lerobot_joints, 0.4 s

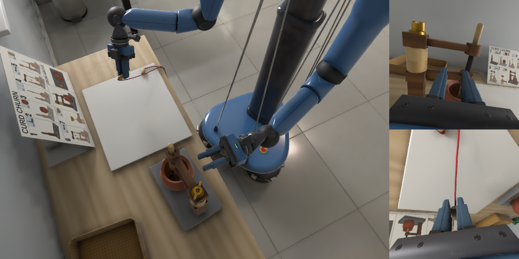R joints 48 7 94 30 -94 -56, 446 -457 121, 43 26 -86, -25 95 16, 16. L joints -9 -6 93 98 -21 82, 581 52 225, 86 -51 0, -51 -86 0, 30. Torso joints 778. Base. Camera 822 215 1054, -34 -28 -90, -61 80 -2
{"right_j1.pos": 48.0, "right_j2.pos": 7.4, "right_j3.pos": 94.0, "right_j4.pos": 29.8, "right_j5.pos": -94.2, "right_j6.pos": -56.4, "right_grip.pos": 17, "left_j1.pos": -9.3, "left_j2.pos": -6.3, "left_j3.pos": 93.4, "left_j4.pos": 97.7, "left_j5.pos": -21.2, "left_j6.pos": 81.9, "left_grip.pos": 32, "t1.pos": 778.0, "forward.pos": 0.0, "left.pos": 0.0, "turn_left.pos": 0.0}

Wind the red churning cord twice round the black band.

{"right_j1.pos": 44.4, "right_j2.pos": 12.9, "right_j3.pos": 86.6, "right_j4.pos": 42.1, "right_j5.pos": -94.4, "right_j6.pos": -32.4, "right_grip.pos": 0, "left_j1.pos": -9.3, "left_j2.pos": -6.3, "left_j3.pos": 93.4, "left_j4.pos": 97.7, "left_j5.pos": -21.2, "left_j6.pos": 81.9, "left_grip.pos": 32, "t1.pos": 778.0, "forward.pos": -0.1, "left.pos": 0.0, "turn_left.pos": 0.0}
